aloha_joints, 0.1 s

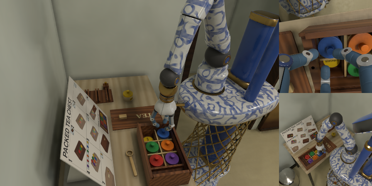R joints -11 24 6 137 -5 20 -19, 353 90 97, -2 1 -100, 76 65 -1, 30, tips 0 -23 146, 20 12 146, -20 11 146. Torso joints 570. Base. Camera 731 631 759, -34 -72 -60, -92 39 5
[-0.193, 0.426, 0.104, 2.387, -0.091, 0.351, -0.337, 0.21, 0.000, -0.023, 0.146, 0.020, 0.012, 0.146, -0.020, 0.011, 0.146, 0.570, 0.000, 0.000, 0.000]

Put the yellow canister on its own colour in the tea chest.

[-0.019, 0.391, 0.145, 2.396, -0.117, 0.385, -0.543, 0.22, 0.000, -0.023, 0.146, 0.020, 0.012, 0.146, -0.021, 0.012, 0.146, 0.570, 0.000, 0.000, 0.000]
